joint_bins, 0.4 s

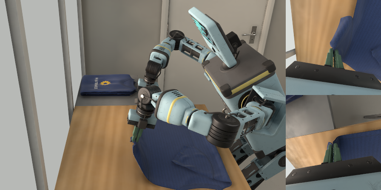R joints 148 49 -120 117 -93 68 -23, 516 -242 56, 24 0 -97, -97 2 -24, 5. L joints 137 46 -95 95 89 -85 -42, 600 260 144, 25 0 -97, -97 1 -25, 5. Torso joints 320. Base. Camera 693 1301 874, -10 -89 -45, -99 10 3

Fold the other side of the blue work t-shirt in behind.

128 138 134 148 110 132 144 15 136 148 134 170 123 124 150 16 128 128 128 128
